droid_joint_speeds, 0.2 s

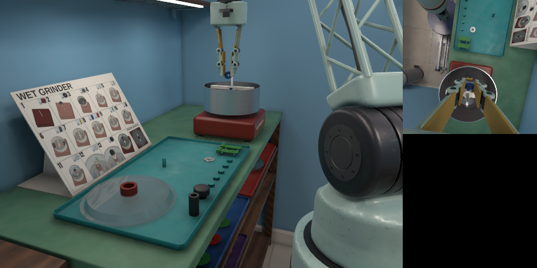R joints 55 28 90 -1 62 34, 477 -640 266, 0 -1 -100, 100 2 0, 26. Torso joints 22. Base. Camera 118 536 408, 35 -88 -31, -93 -37 0

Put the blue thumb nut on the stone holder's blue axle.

[-0.05, 0.05, 0.37, 0.00, -0.43, 0.05, 0.90, 0.000, 0.000, 0.000, 0.00]
